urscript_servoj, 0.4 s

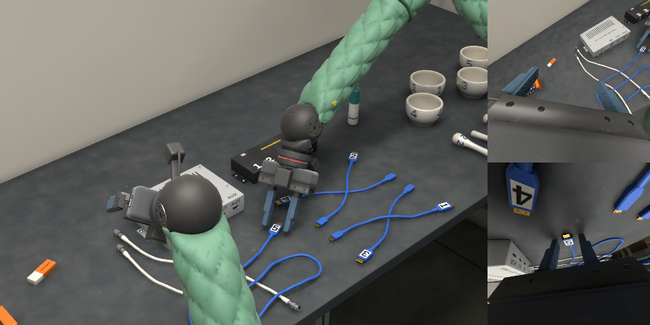R joints -57 134 45 119 -59 30 -32, 694 -122 818, 11 57 -82, -98 19 0, 37. L joints 62 42 -29 108 -104 83 -31, 831 221 1076, 54 -57 -62, -84 -32 -43, 110. Torso joints 478. Camera 426 1157 1875, 21 -80 -57, -97 -25 -1
servoj([-1.0000, 2.3363, 0.7861, 2.0785, -1.0317, 0.5208, -0.5576]) # right
rq_move(168) # right
servoj([1.0869, 0.7378, -0.4989, 1.8910, -1.8116, 1.4441, -0.5434]) # left
rq_move(0) # left
set_torso([0.478])

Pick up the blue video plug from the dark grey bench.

servoj([-1.0018, 2.3366, 0.7867, 2.0770, -1.0304, 0.5210, -0.5594]) # right
rq_move(254) # right
